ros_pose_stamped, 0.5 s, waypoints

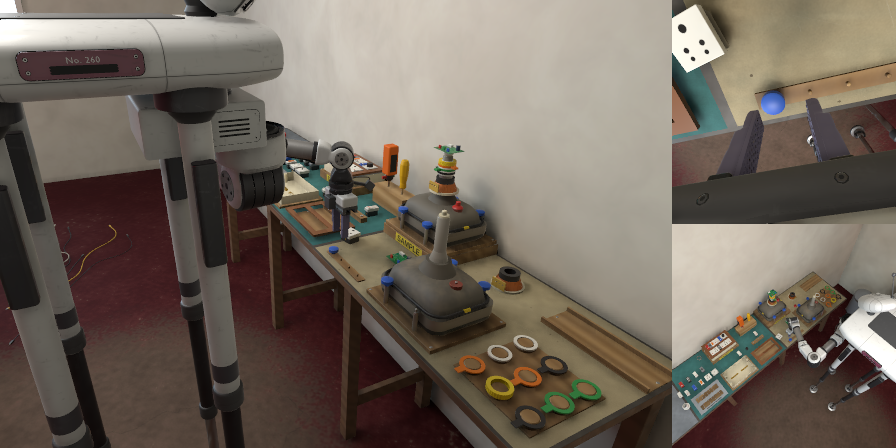R 561 223 865, 0 -1 -100, 0 -100 1, 41. Base. Camera -27 -864 1470, 42 80 -43, 89 -46 2
pose: {position: {x: 0.5609, y: 0.2230, z: 0.8652}, orientation: {x: 1.000, y: 0.001, z: 0.000, w: 0.006}}
gripper: {position: 0.0412}
base: {forward: 0.0000, left: 0.0000, turn_left: 0.000}

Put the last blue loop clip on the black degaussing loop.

pose: {position: {x: 0.5489, y: 0.2390, z: 0.8443}, orientation: {x: 1.000, y: 0.002, z: 0.000, w: 0.004}}
base: {forward: 0.0001, left: -0.0001, turn_left: 0.000}
